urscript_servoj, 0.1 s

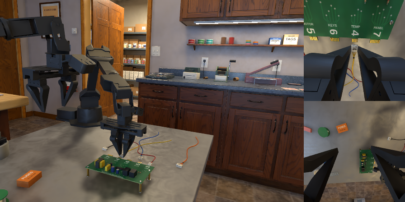R joints 62 34 42 5 103 66, 283 -12 211, -7 4 -100, 6 100 4, 66. L joints 45 35 74 -2 74 130, 419 128 37, 0 6 -100, -100 9 1, 12. Camera 685 -440 339, -29 94 -20, 95 30 4
servoj([1.0853, 0.5942, 0.7393, 0.0847, 1.8046, 1.1584]) # right
rq_move(0) # right
servoj([0.7774, 0.6160, 1.2875, -0.0408, 1.2830, 2.2717]) # left
rq_move(208) # left

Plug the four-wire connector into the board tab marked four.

servoj([0.7815, 0.6249, 1.2715, -0.0408, 1.2909, 2.2745]) # left
rq_move(225) # left
